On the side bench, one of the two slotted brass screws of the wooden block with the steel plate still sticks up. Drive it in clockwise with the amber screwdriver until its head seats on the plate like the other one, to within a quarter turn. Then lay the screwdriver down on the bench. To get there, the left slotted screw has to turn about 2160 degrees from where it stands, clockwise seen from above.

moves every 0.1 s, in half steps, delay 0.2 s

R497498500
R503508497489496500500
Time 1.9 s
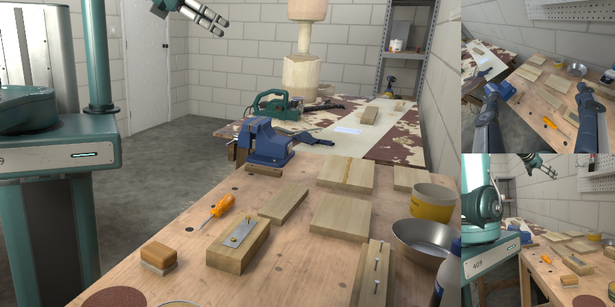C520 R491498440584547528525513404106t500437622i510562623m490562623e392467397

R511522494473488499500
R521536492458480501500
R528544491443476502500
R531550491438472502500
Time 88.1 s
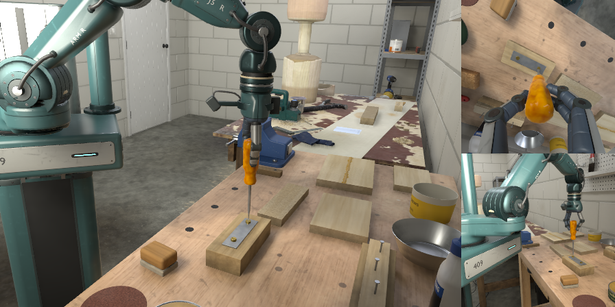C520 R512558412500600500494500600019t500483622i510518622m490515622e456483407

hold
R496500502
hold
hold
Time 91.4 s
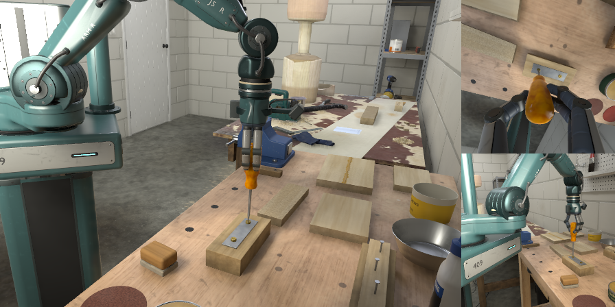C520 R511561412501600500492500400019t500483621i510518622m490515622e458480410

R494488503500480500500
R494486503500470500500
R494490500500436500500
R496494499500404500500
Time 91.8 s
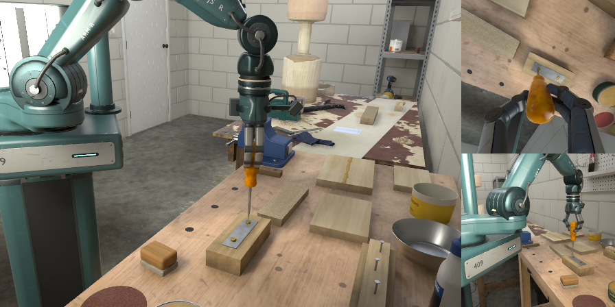C520 R511559413501600500508500400019t500483621i510518623m490515623e457480410

R497498500500390500500
R497498500500386500500
R497498500500384500500
R499498499500384500500
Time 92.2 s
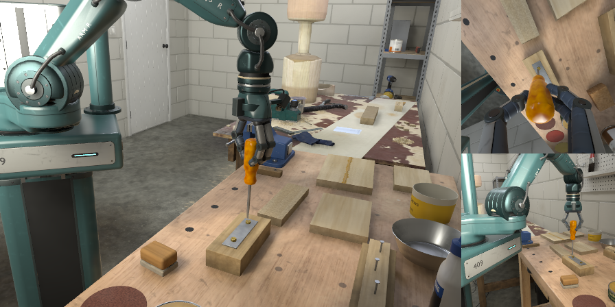C520 R511559412500600500571500430019t500483621i510518623m490515623e456480409

R499500499500384500500
R499500499499384499500
R497498500499384499500
R499498499500386500500
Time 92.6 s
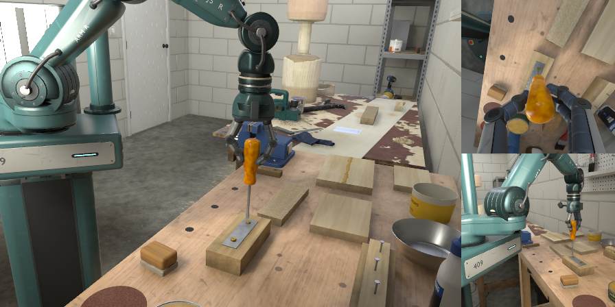C520 R511559412500600500600500510019t500483621i510518623m490515623e456481408

R500498500500384500500
R499498501500386500500
R499498501500392500500
R500498503500404500500
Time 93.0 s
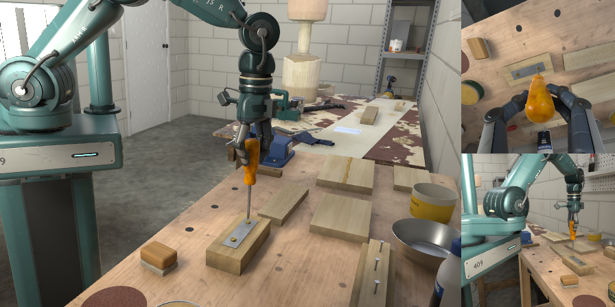C520 R511559412500600500556500583019t500483621i510518623m490515623e456482408

R499498501499432499500
R499498501499460499500
R496498502500482500500
hold
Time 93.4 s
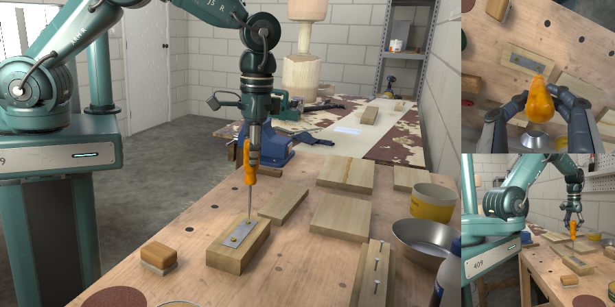C520 R512559412500600500499500600019t500483621i510518623m490515623e456483407

R496498502500500500500
hold
R499500501
R497502503
R494504503
R496504502
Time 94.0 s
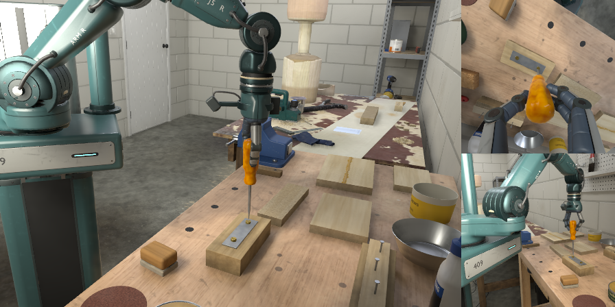C520 R512559412500600500494500600019t500483621i510518623m490515623e457483407

hold
hold
hold
R496502502
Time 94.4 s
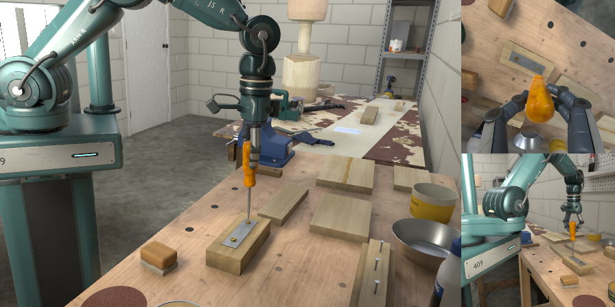C520 R511560412500600500494500600019t500483621i510518623m490515623e457483407

R496504502
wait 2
R499498501
R499494501
hold
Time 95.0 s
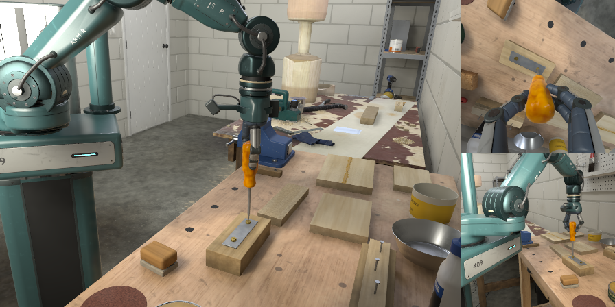C520 R511560412500600500494500600019t500483621i510518623m490515623e457483407

hold
hold
R497502500
R497506500
hold
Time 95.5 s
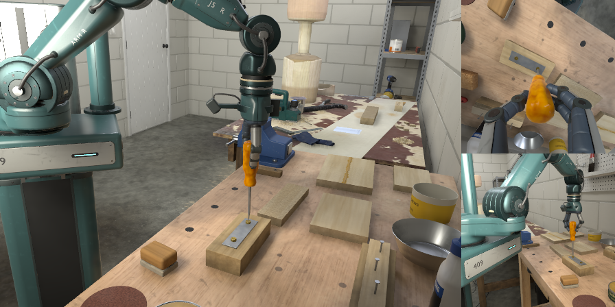C520 R512560412500600500494500600019t500483621i510518623m490515623e457483407

R496502502
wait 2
R497498500
R496494502
hold
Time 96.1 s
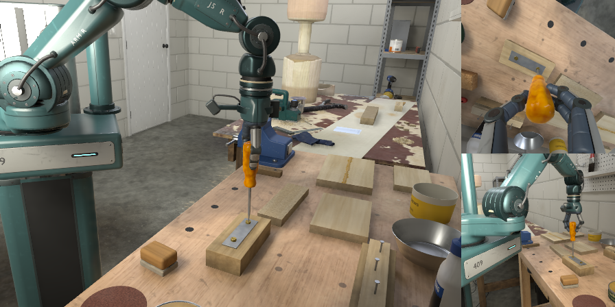C520 R512560412500600500494500600019t500483621i510518623m490515623e457484407

hold
hold
R497502500
R497506500
hold
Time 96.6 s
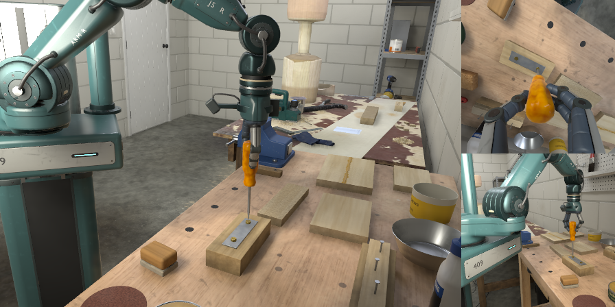C520 R511560412500600500494500600019t500483621i510518623m490515623e457483407

hold
R496496502
R496490502
R499490501
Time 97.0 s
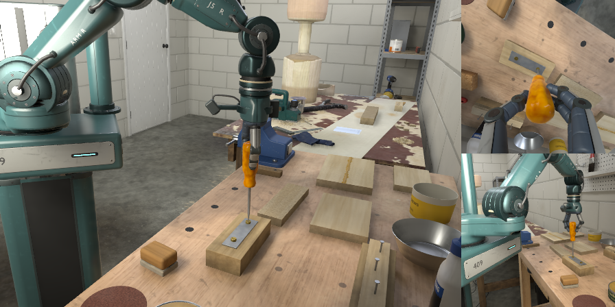C520 R511560412500600500494500600019t500483621i510518623m490515623e457483407

R500492500
hold
hold
hold
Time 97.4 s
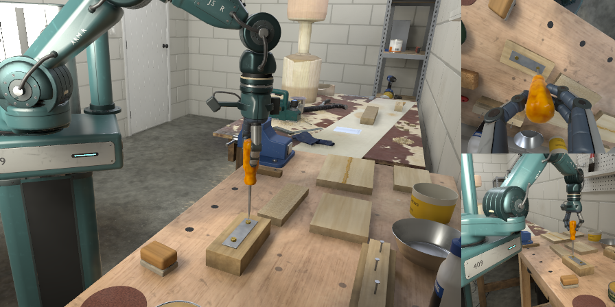C520 R512559412500600500494500600019t500483621i510518623m490515623e456483407

R496502502
R496506502
hold
hold
hold
